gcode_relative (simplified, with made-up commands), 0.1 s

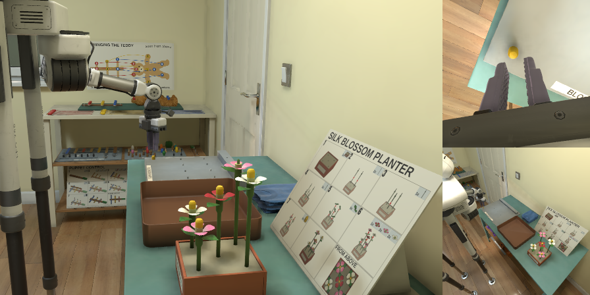R 486 448 62, 0 0 -100, 66 -76 0, 20. Base. Camera 434 -1248 466, 19 95 -23, 98 -19 2

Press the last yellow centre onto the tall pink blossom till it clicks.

G91 G1 X0.5 Y1.2 Z-6.8
